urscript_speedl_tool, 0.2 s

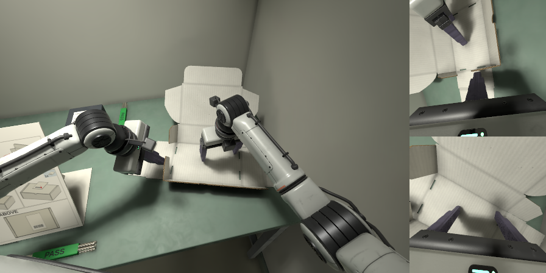R 50 565 400, -6 98 21, 96 0 27, 105. L -140 520 340, 28 91 31, -9 34 -93, 0. Base. Head 10 50. Camera 582, 0 76 65, 100 0 0

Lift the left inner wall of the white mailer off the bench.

speedl(in_tool([0.000, 0.000, 0.000, 0.00, 0.00, 0.00]), a=5) # right
rq_move(44) # right
speedl(in_tool([-0.016, 0.003, -0.005, 0.02, -0.07, -0.03]), a=5) # left
rq_move(255) # left
set_base([0.000, 0.000, 0.00])
set_head([0.00, 0.00])
